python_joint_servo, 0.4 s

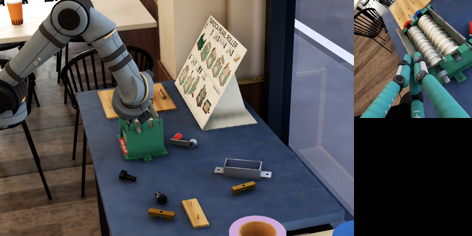R joints 24 -7 38 115 36 77 7, 531 73 138, 0 80 -60, 100 0 0, 7. Torso joints 724. Base. Camera 317 -1519 880, 21 88 -43, 97 -24 -4
arm.servo_j([0.417, -0.118, 0.664, 2.004, 0.635, 1.336, 0.124])
arm.gripper.move(0.007)
torso.move(0.724)
base.move(0.000, 0.000, 0.000)

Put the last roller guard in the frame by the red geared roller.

arm.servo_j([0.414, -0.113, 0.689, 2.008, 0.654, 1.317, 0.103])
arm.gripper.move(0.000)
